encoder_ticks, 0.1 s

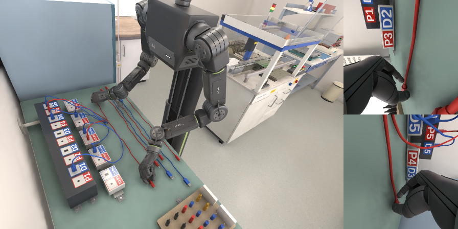R joints -23 16 -21 97 -61 -60 39, 327 -306 10, 4 -74 -67, 100 0 7, 5, tips 12 27 104, 13 52 105, 5 36 62, -8 34 55, -17 33 50. L joints -24 14 -17 97 -62 -57 38, 328 314 10, 5 75 -66, -100 0 -7, 10, tips 11 -24 104, 13 -55 105, 5 -37 62, -8 -34 55, -18 -33 50. Torso joints 933. Base. Camera 611 612 743, -56 -53 -64, -77 61 18
1787,2228,1812,3150,1352,1362,2497,5,12,27,104,13,52,105,5,36,62,-8,34,55,-17,33,50,1773,2208,1854,3150,1341,1403,2477,10,11,-24,104,13,-55,105,5,-37,62,-8,-34,55,-18,-33,50,933,0,0,2048

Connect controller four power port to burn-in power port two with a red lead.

1787,2229,1812,3150,1353,1363,2498,0,13,31,104,13,50,105,5,36,62,-8,34,55,-18,33,50,1774,2208,1854,3148,1340,1404,2479,4,13,-28,104,14,-52,105,5,-37,62,-9,-34,55,-17,-33,50,933,0,0,2048
